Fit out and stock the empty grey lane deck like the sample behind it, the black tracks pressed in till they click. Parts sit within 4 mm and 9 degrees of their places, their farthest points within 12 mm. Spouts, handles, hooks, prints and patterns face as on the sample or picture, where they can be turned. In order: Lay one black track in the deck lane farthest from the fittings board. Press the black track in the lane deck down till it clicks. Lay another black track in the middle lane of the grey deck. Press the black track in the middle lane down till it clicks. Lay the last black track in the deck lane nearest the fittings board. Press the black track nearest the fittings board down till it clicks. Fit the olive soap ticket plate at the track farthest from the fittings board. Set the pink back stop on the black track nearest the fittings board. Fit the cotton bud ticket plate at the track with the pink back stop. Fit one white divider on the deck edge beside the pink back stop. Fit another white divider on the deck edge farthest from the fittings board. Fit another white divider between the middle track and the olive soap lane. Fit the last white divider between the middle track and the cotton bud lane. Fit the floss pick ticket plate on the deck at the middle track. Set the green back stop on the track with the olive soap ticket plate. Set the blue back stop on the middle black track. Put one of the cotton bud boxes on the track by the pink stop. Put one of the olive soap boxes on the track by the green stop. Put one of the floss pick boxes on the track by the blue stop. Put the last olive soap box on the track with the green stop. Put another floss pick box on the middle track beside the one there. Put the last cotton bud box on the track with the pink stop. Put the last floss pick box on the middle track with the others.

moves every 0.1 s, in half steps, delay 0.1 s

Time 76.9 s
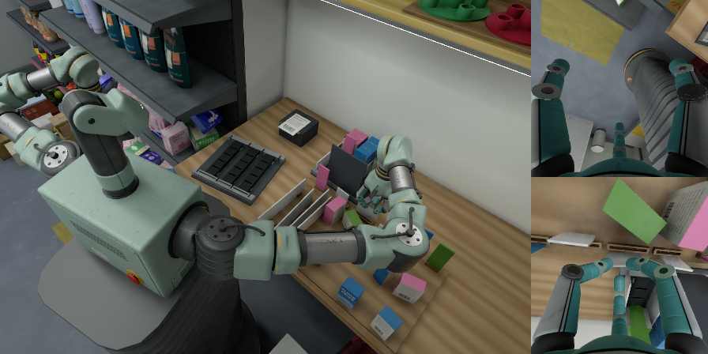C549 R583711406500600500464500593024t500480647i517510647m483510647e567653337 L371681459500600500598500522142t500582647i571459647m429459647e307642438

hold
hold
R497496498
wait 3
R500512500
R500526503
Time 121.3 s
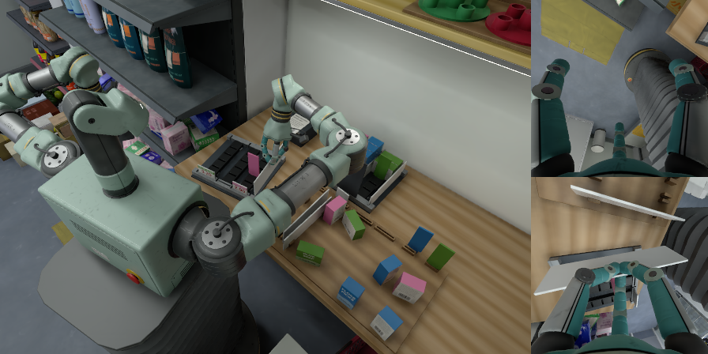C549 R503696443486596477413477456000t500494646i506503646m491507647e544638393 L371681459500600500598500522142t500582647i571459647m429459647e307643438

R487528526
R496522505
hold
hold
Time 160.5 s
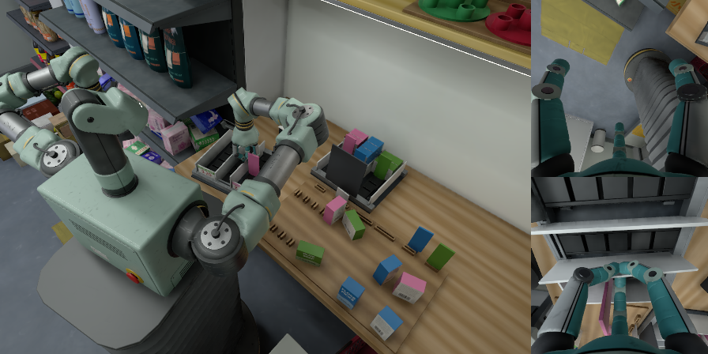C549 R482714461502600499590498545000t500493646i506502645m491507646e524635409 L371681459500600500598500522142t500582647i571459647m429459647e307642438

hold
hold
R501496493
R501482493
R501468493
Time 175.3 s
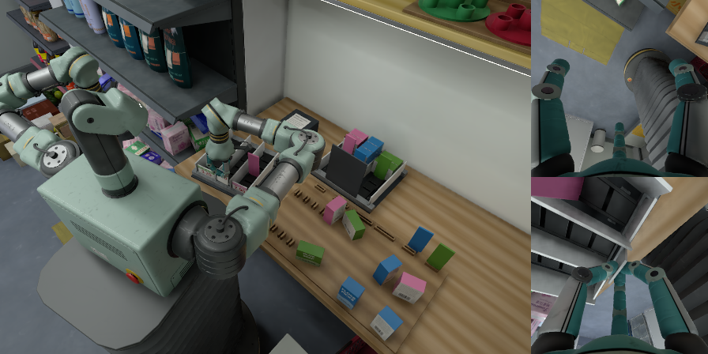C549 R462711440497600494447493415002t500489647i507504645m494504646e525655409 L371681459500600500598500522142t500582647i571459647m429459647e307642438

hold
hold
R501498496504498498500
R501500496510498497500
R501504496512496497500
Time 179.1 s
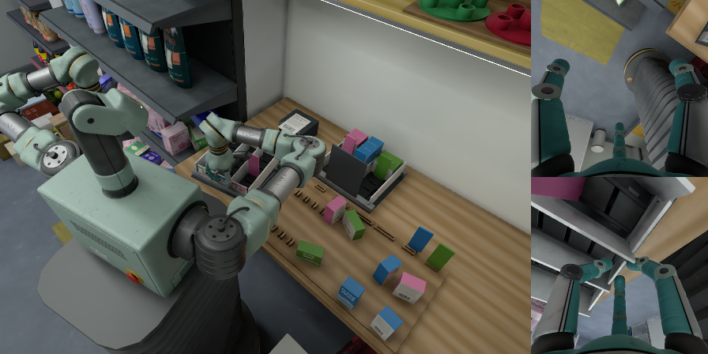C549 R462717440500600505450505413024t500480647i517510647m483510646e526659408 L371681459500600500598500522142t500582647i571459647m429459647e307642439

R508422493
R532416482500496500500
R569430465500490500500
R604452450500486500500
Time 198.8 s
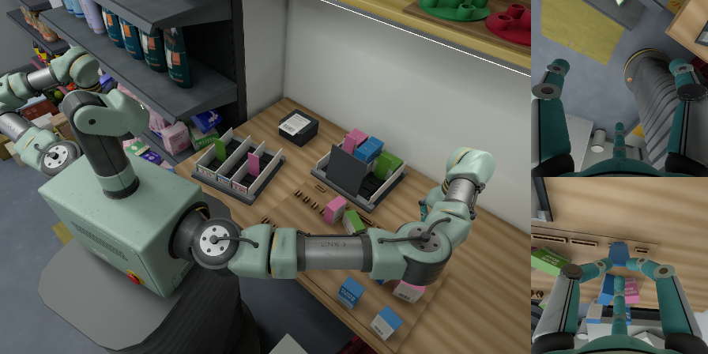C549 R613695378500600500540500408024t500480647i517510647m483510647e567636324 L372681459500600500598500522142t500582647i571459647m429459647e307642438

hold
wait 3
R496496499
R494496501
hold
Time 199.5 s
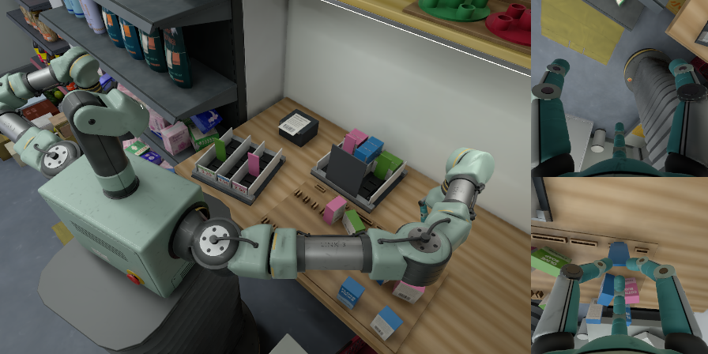C549 R613695378500600500540500408024t500480647i517510647m483510647e567636323 L372681459500600500598500522142t500582647i571459647m429459647e307642438

hold
hold
R500506500502502501500
R500518500
R500528500
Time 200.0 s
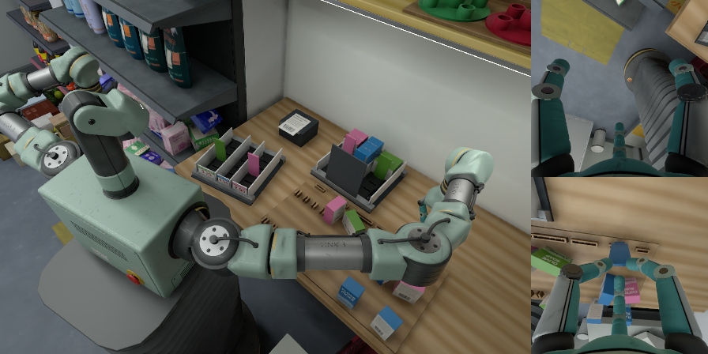C549 R612695378500600500540500408024t500480647i517510647m483510647e567636323 L372681459500600500598500522142t500582647i571459647m429459647e307642438

R500532500
R498530499
R498524499
hold
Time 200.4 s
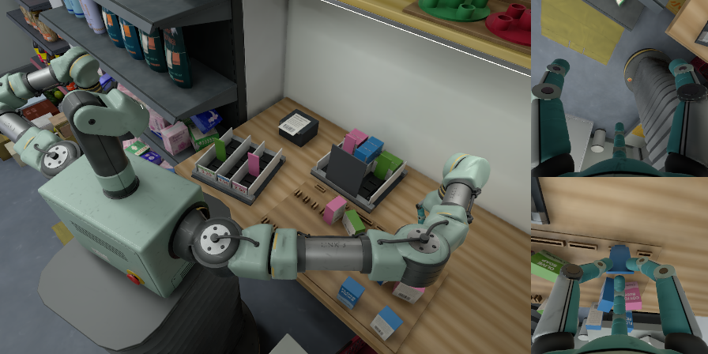C549 R613700378500600500539500408024t500480647i517510647m483510647e567639324 L372681459500600500598500522142t500582647i571459647m429459647e307642438

R498504499
hold
hold
hold
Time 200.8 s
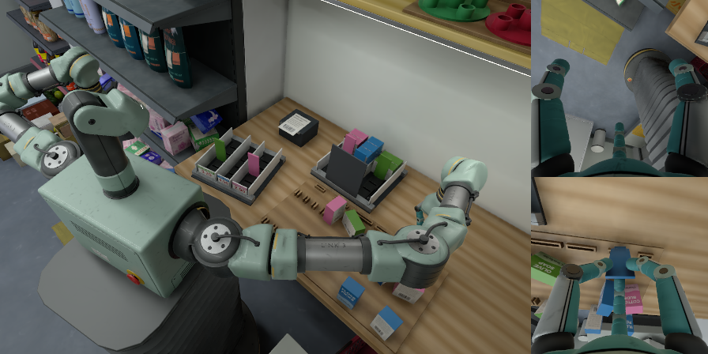C549 R613703378500600500539500408024t500480647i517510647m483510647e567640324 L372681459500600500598500522142t500582647i571459647m429459647e307642438

Rt500505500i495497500m505497500
hold
Rt500505500i495497500m505497500
Rt500505500i495497500m505497500
Rt500505500i495497500m505497500
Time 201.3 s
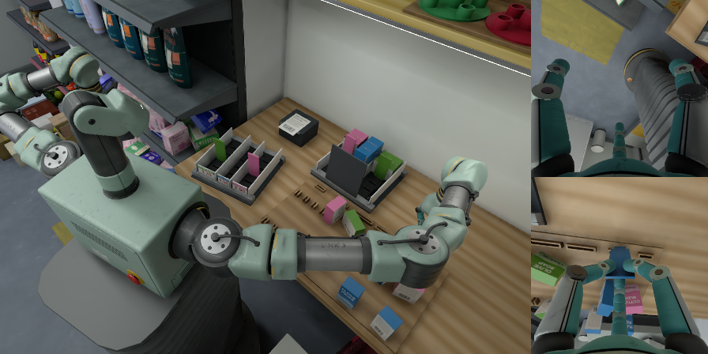C549 R613703378500600500539500408013t500485647i512507647m488507647e567640324 L372681459500600500598500522142t500582647i571459647m429459647e307642438

Rt500505500i495497500m505497500
Rt500505500i499500499m501499499
Rt500506500
Rt500507499
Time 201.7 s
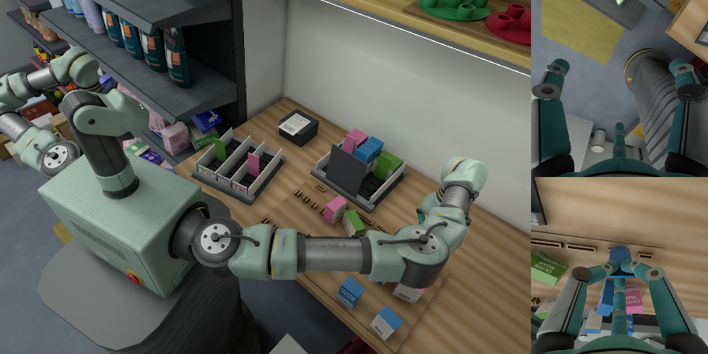C549 R613702378500600500539500408007t500490648i510505647m489507648e567640324 L372681459500600500598500522142t500582647i571459647m429459647e307642438

Rt500504497i493496497m509494496
Rt500506495i488493494m515491492
Rt500509493i484491491m519488488
R497488498t500510494i486495492m517489489
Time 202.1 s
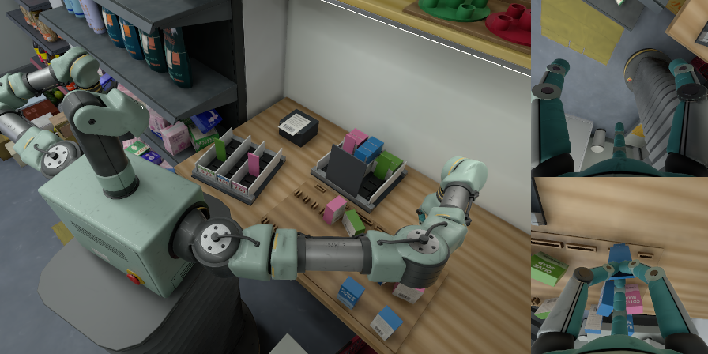C549 R613703378500600500539500408003t500492646i508502646m490506647e567640324 L372681459500600500598500522142t500582647i571459647m429459647e307642438

R497472498i487497493m516490490
R498448499
R498422499
R485406509
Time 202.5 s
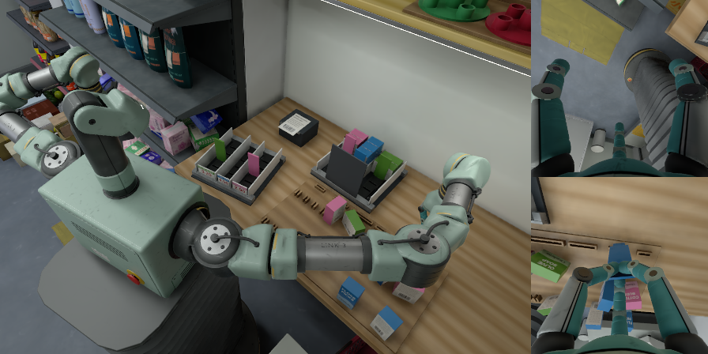C549 R613698378500600500539501408002t500492646i507502645m490506647e567638324 L372681459500600500598500522142t500582647i571459647m429459647e307642438

R464400523
R432416543500498500500i486498493m515489490
R409444560
R392470572
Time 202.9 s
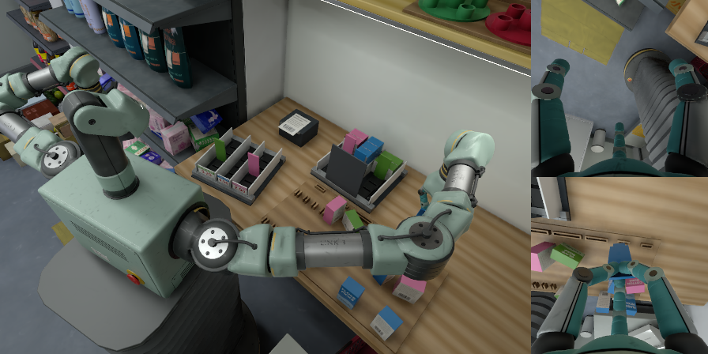C549 R606683382500600501539501408002t500492646i507502645m490506647e566632324 L372681459500600500598500522142t500582647i571459647m429459647e307642438

R385484577500498500500
R381488579499496502500
R379488578
R379488578
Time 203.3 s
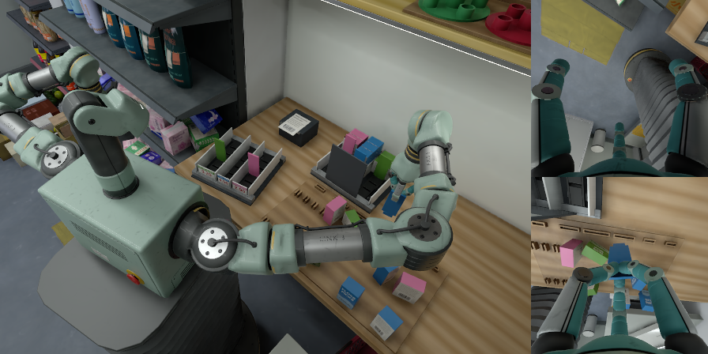C549 R588680396500600500541500409002t500492646i507502645m490506647e566630327 L372681459500600500598500522142t500582647i571459647m429459647e307642438

R382488578500498500500
R382488578t499509495i486499493m515488490
R382488578502496501500
R382488578
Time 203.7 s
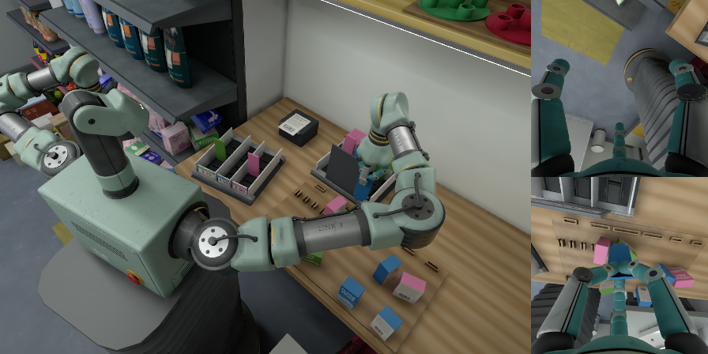C549 R568679409500600500542499409002t500492646i507503645m490505647e566628337 L371681459500600500598500522142t500582647i571459647m429459647e307642438

R382488578502496501500e483486589
R382490578e477482597
R382488578e472484600
R382488578500498500500
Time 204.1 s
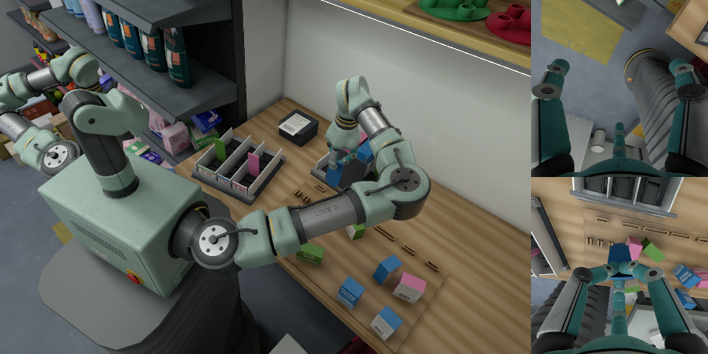C549 R549677422500600500544500410002t500492646i507503645m490505647e564626351 L371681459500600500598500522142t500582647i571459647m429459647e307642438

R383488576500496500500
R385488577t499509496i486500494
R385488577
R383488576502498501500
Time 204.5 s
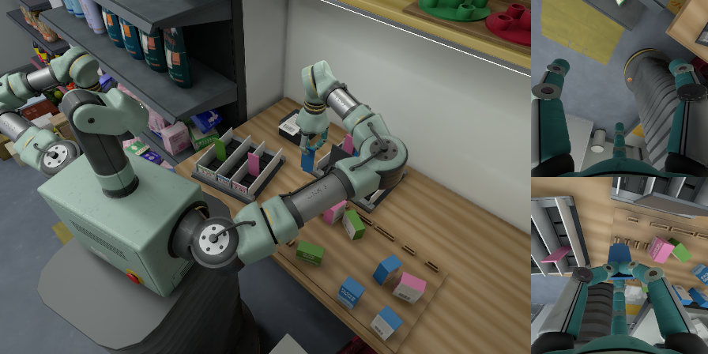C549 R529676436500600500545499411002t500492646i506503646m490505647e557624369 L371681459500600500598500522142t500582647i571459647m429459647e307642438

R383488576502498501500t500510494i487493492m517491490
R383488576502496501500
R385488577
R385488577
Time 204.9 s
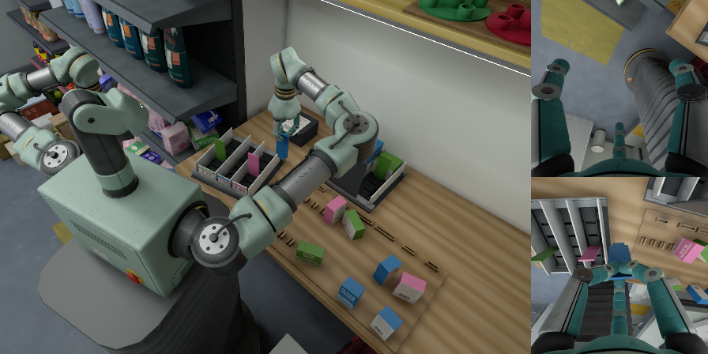C549 R510674449500600500546500411002t500492646i507502646m490506647e546622386 L371681459500600500598500522142t500582647i571459647m429459647e307642438

R385490577502498501500
R385494574502496501500
R387506574
R406534561
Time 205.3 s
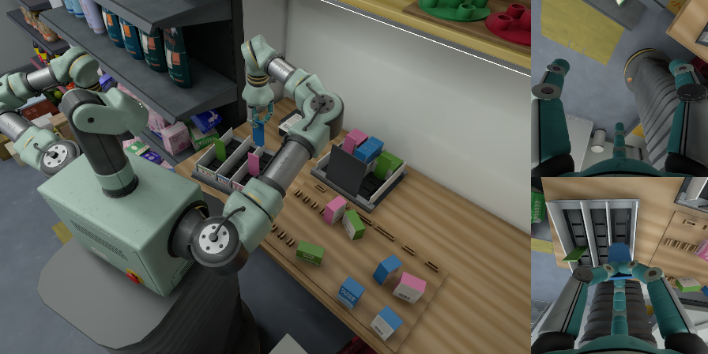C549 R490673462500600500548500412002t500492646i507502646m490506647e531621401 L371681459500600500598500522142t500582647i571459647m429459647e307642438

R435574540i487495492m516490490e442562554
R467600519
R488606506
R498588499
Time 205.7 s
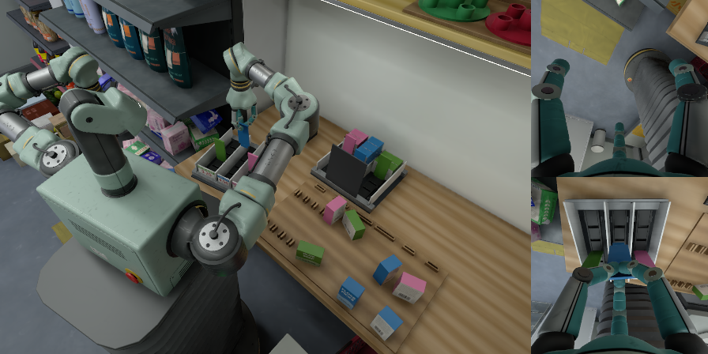C549 R479685470500600500548500412002t500492646i507502646m490506647e519628411 L371681459500600500598500522142t500582647i571459647m429459647e307642438

R500566497
R500540497
Rt500510495i486496492m516489490
hold
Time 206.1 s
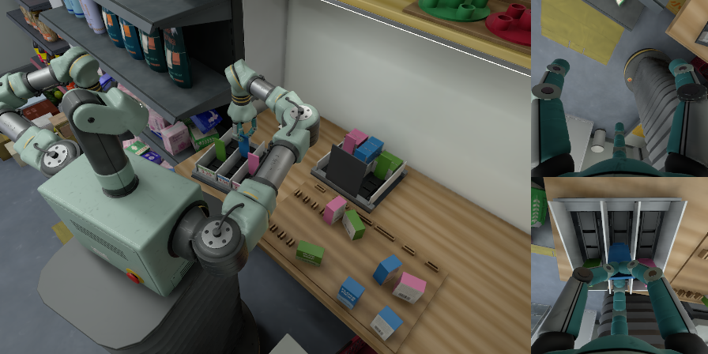C549 R479696470500600500548500412002t500492646i507502646m490506647e520637412 L371681459500600500598500522142t500582647i571459647m429459647e307642438

R501500496
hold
hold
hold
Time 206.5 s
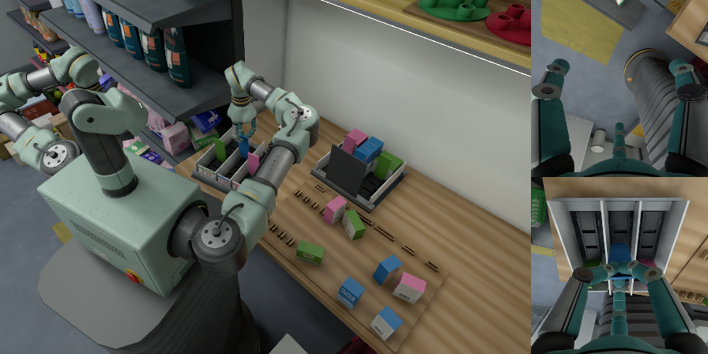C549 R479697470500600500548500412002t500492646i506502646m490506647e520637412 L371681459500600500598500522142t500582647i571459647m429459647e307642438

hold
R501496496
R502496494
hold
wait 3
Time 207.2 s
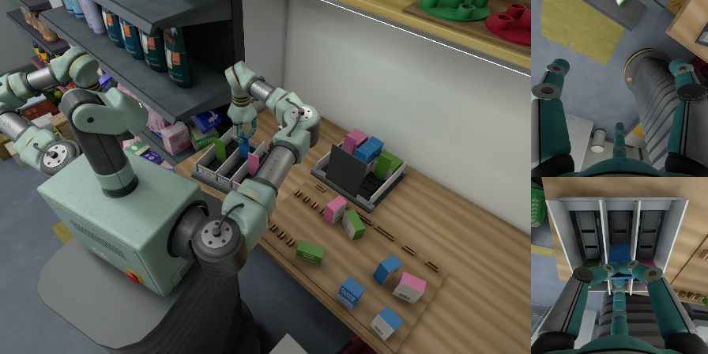C549 R479697470499600500548500412002t500492646i506502646m490506647e521637412 L371681459500600500598500522142t500582647i571459647m429459647e307642438

R501500496497500500500
R501502496493502502500
R501502496489504504500
R500504497488506506500
R500504497489506504500i486497493m516488490
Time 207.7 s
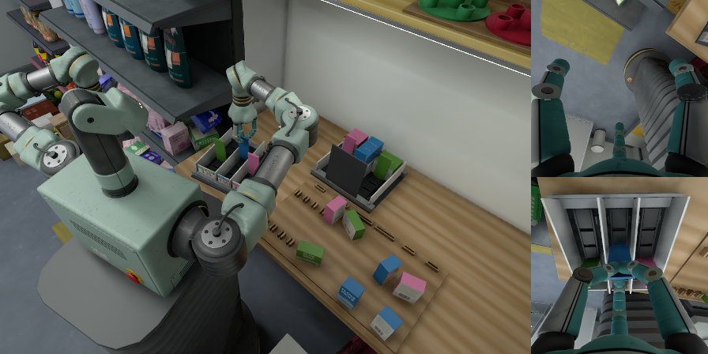C549 R479697469498600496547498412002t500492646i506502646m490506647e520638412 L371681459500600500598500522142t500582647i571459647m429459647e307642438

R500508497
R501510496
R501514496
hold
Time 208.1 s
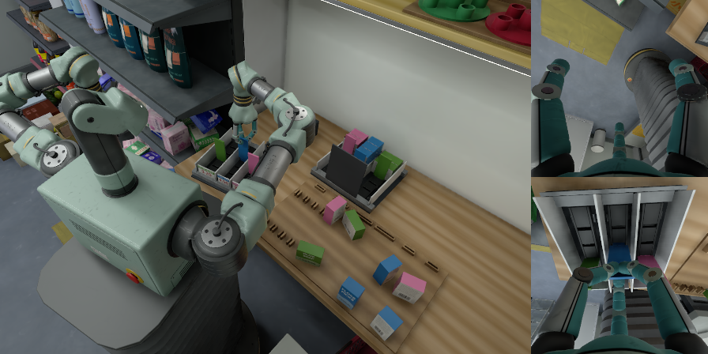C549 R479699469497600492545494411002t500492646i506502646m489505648e518638413 L371681459500600500598500522142t500582647i571459647m429459647e307642438

hold
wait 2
R500506497t500517490i479493485m524484482
R500510497t500524484i470487475m532480472
R501516496t500524483i470487474m533479470
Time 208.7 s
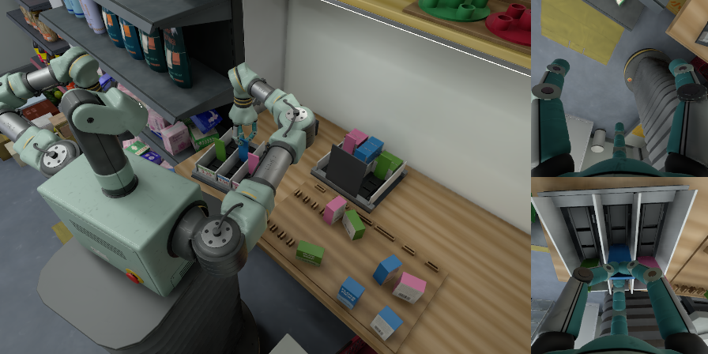C549 R479700469497600492545495411001t500492646i506502646m490505648e518639413 L371681459500600500598500522142t500582647i571459647m429459647e307642438

R501518496i471485475m533480471
R501518496
R501516496t500523484
R501516496
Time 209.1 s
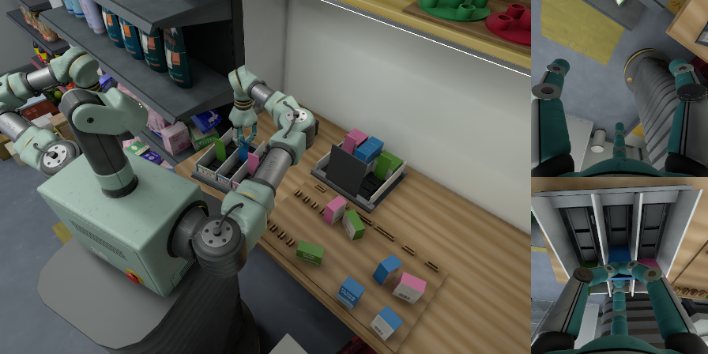C549 R479702469497600493545495411000t500493645i506502645m490505647e518641413 L371681459500600500598500522142t500582647i571459647m429459647e307642438

hold
R502508497
R502502497
R501500496m533481472
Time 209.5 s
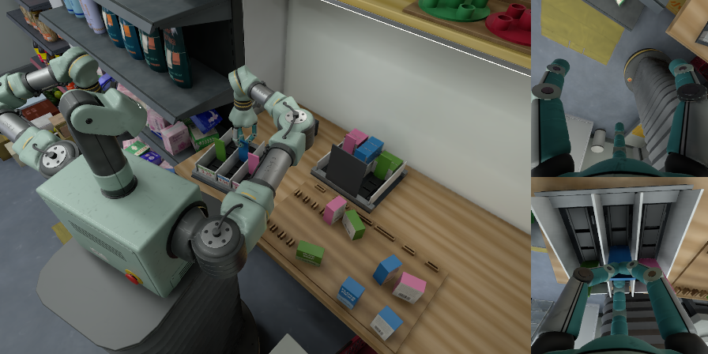C549 R479702469496600493545495411000t500493645i506501645m490505647e518641413 L371681459500600500598500522142t500582647i571459647m429459647e307642439

hold
hold
hold
Rt500512493i484492489m518489488
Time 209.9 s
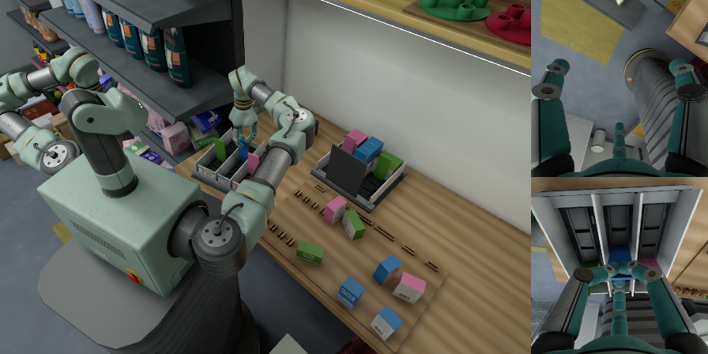C549 R479702469497600492545495411000t500493645i506502645m490506647e518641413 L371681459500600500598500522142t500582647i571459647m429459647e307642439

Rt500501500i499500500m501500500
Rt500499500i501501500m499501500
Rt500498500i502501500m498501500
Rt500497499i503501499m498501499
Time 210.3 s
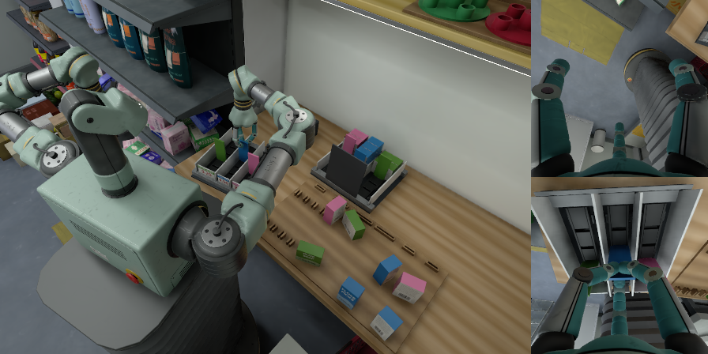C549 R479702469497600492545495411004t500492646i507502646m488507648e518641413 L371681459500600500598500522142t500582647i571459647m429459647e307642438

Rt500492500i507504500m495503499
Rt500481500i514509501m487508499
Rt500476501i521513502m482511500
Rt500474500i524515501m478512500
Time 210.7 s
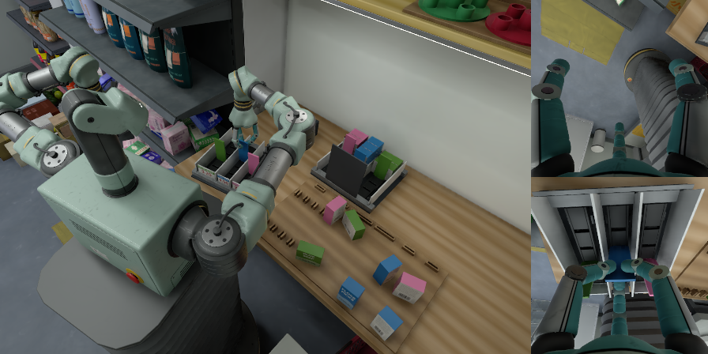C549 R479703469497600492545495411019t500482646i514506645m483510647e518641413 L371681459500600500598500522142t500582647i571459647m429459647e307642438

Rt500477500i523514500m480511500
hold
hold
hold
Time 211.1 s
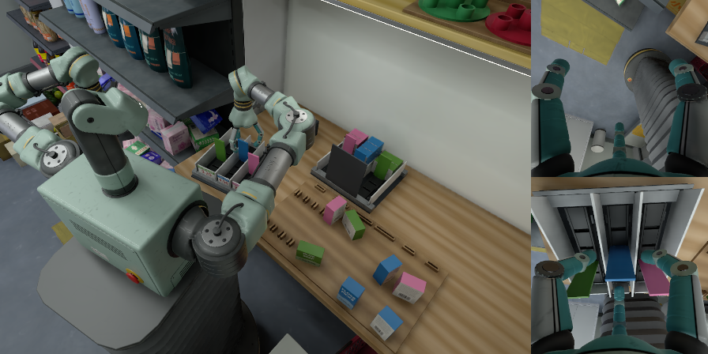C549 R479703469497600492545495411077t500453646i540522647m460523647e518641413 L371681459500600500598500522142t500582647i571459647m429459647e307642438

hold
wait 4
R501488498
R502472497
R506450492500504500500
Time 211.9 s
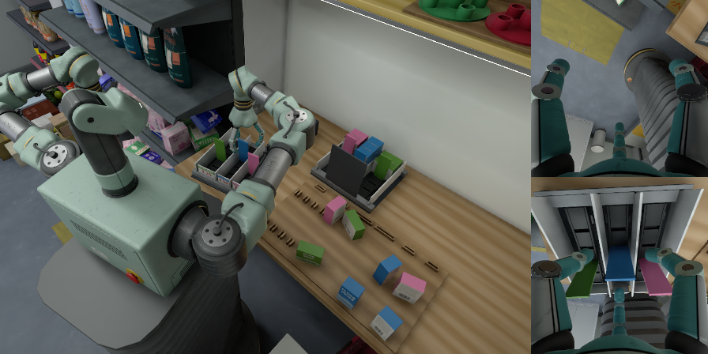C549 R479702469497600492545495411083t500450646i543524646m457524647e518641413 L371681459500600500598500522142t500582647i571459647m429459647e307642438

R516428482500512500500
R540428466501528498500
R569444442500550497500
R592472423501568496500
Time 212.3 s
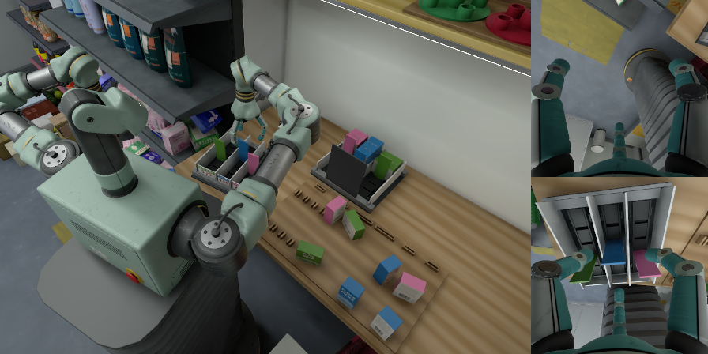C549 R483692466497600493537495407083t500450646i543524646m457524647e521635411 L371681459500600500598500522142t500582647i571459647m429459647e307642438

R605496413501578496500e608524422
R611508409501580496500e607530411
R609514408500582497500e599536408
R609514408500582497500
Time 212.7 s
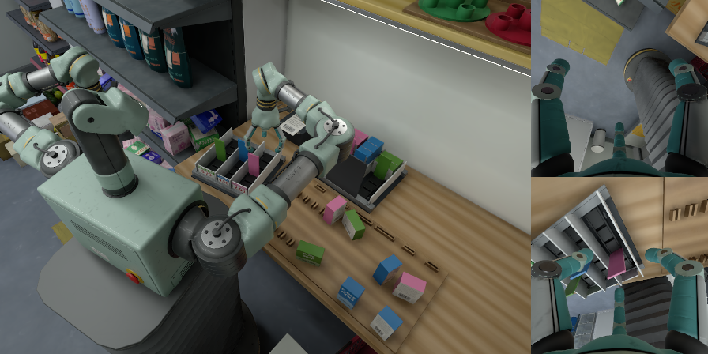C549 R500691453496600495494495400083t500450646i543524646m457524647e538636398 L372681459500600500598500522142t500582647i571459647m429459647e307642438

R608514409501582496500
R608516409501582496500
R609518408499582494500
R609516408499582494500
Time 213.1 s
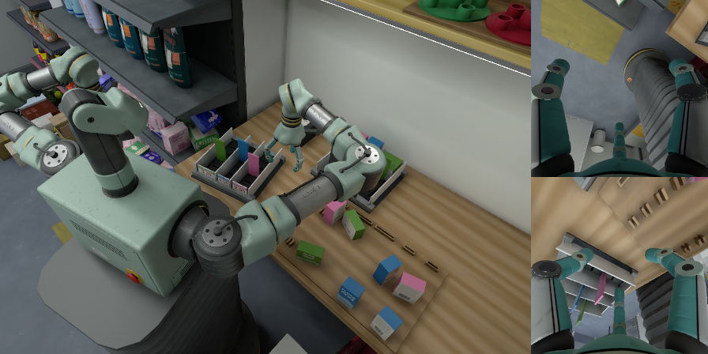C549 R518694438496600498449496414083t500450646i543524646m457524647e554641381 L371681459500600500598500522142t500582647i571459647m429459647e307642438

R609514408501582496500
R608514409501580496500
R607514411501580496500
R599518418501574496500
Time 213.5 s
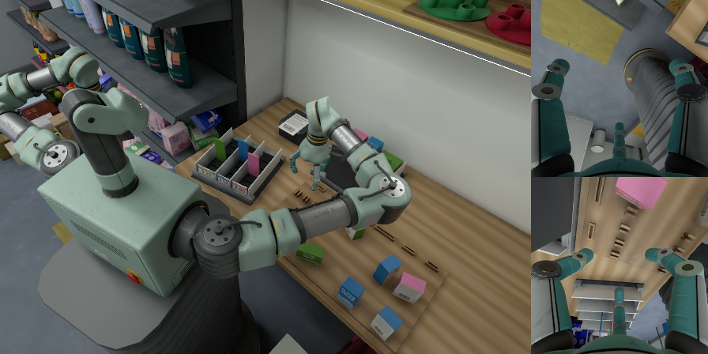C549 R536697423498600500416498446083t500450646i543524646m457524647e563645361 L371681459500600500598500522142t500582647i571459647m429459647e307642438

R587524429501566496500
R565528447500548497500
R539532467500530497500
R518528484
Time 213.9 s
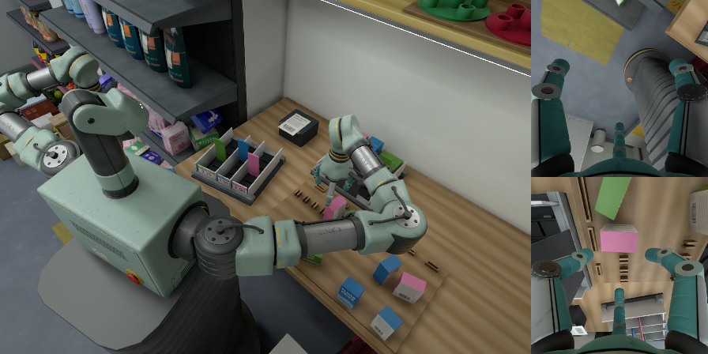C549 R550701412500600500402500480083t500450646i543524646m457524647e567648345 L371681459500600500598500522142t500582647i571459647m429459647e307642438

R505518494
hold
R500500497500500500500
hold
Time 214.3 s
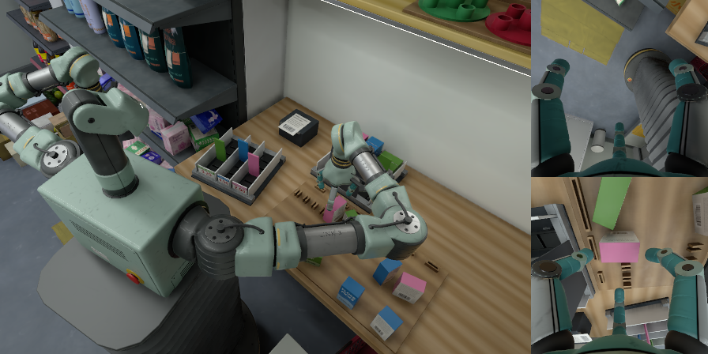C549 R552704411500600500401500483083t500450646i543524646m457524647e567650343 L371681459500600500598500522142t500582647i571459647m429459647e307642438

hold
R497506500
R496518502
R496528502
R498532499
R500530497
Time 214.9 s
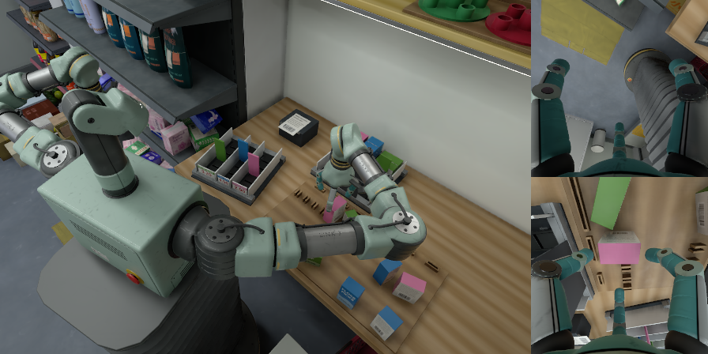C549 R551707412500600500401500483083t500450646i543524646m457524647e567651343 L371681459500600500598500522142t500582647i571459647m429459647e307642438

R500526497
R500516497
hold
hold
